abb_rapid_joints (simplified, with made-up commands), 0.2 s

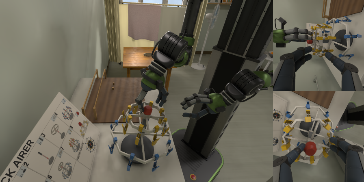R joints -26 11 110 -21 -88 -149, 524 -42 268, -4 2 -100, -99 16 4, 64, tips 0 -43 145, 12 38 147, -12 38 146. L joints -16 -30 129 12 -66 -22, 420 53 252, 78 -57 -27, -22 16 -96, 34, tips 0 26 145, 12 -25 147, -12 -25 147. Torso joints 770. Base. Camera 868 263 662, -53 -61 -58, -77 64 3
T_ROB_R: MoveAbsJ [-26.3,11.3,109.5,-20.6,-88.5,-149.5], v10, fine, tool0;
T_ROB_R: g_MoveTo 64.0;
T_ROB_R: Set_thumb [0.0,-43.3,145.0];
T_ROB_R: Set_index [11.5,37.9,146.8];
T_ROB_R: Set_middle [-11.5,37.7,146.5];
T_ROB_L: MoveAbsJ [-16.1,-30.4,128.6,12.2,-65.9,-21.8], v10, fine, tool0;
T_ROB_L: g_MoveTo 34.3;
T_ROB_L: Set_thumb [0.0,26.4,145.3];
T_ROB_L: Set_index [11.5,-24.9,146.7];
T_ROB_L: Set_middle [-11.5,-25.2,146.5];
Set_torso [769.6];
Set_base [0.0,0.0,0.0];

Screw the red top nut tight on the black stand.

T_ROB_R: MoveAbsJ [-27.4,13.1,106.7,-19.7,-87.8,-149.8], v80, fine, tool0;
T_ROB_R: g_MoveTo 50.9;
T_ROB_R: Set_thumb [0.0,-29.3,144.0];
T_ROB_R: Set_index [11.5,38.3,146.8];
T_ROB_R: Set_middle [-11.5,38.1,146.5];
T_ROB_L: MoveAbsJ [-16.0,-30.4,128.6,12.3,-66.0,-21.9], v10, fine, tool0;
T_ROB_L: g_MoveTo 34.6;
T_ROB_L: Set_thumb [0.0,26.1,145.2];
T_ROB_L: Set_index [11.5,-24.9,147.0];
T_ROB_L: Set_middle [-11.5,-24.8,146.5];
Set_base [0.0,0.2,0.0];
